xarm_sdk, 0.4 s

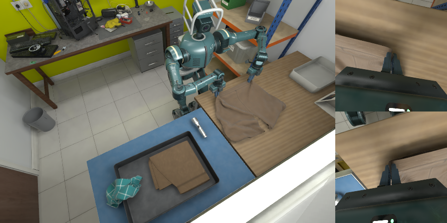R 364 -3 56, 11 12 -99, 0 99 12, 5. L 371 312 61, 12 -12 -99, 3 99 -12, 4. Base. Camera 905 -645 1021, -50 21 -84, 44 90 -4
right.set_servo_cartesian([363.7, -3.3, 56.1, 173.1, 6.2, 179.2])
right.set_gripper_position(38)
left.set_servo_cartesian([370.8, 312.5, 61.5, -173.2, 6.9, 179.0])
left.set_gripper_position(32)
base.move(0.0, 0.0, 0.0)

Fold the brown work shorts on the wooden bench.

right.set_servo_cartesian([385.0, -20.4, 113.9, 170.3, 14.0, 179.9])
right.set_gripper_position(49)
left.set_servo_cartesian([387.2, 299.3, 121.2, -169.9, 14.7, 178.9])
left.set_gripper_position(0)
